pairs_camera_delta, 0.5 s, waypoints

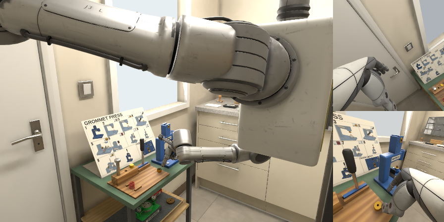R -11 256 1050, -43 84 33, 22 -26 94, 21, tips 14 25 134, 16 77 135, 7 47 80, -11 44 71. L -294 -265 644, 1 97 24, 77 14 -62, 104, tips 9 10 133, 25 -112 135, 6 -113 135, -11 -113 131. Camera 1342, -1 -97 -24

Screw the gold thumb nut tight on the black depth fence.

R: position x=-12 y=+11 z=-11 rotation rx=-1.9 ry=-4.7 rz=-3.7 thumb thumb_x=+0 thumb_y=+0 thumb_z=+0 index index_x=+0 index_y=+0 index_z=+0 middle middle_x=+0 middle_y=+0 middle_z=+0 ring ring_x=+0 ring_y=+0 ring_z=+0 | L: position x=+0 y=+0 z=+0
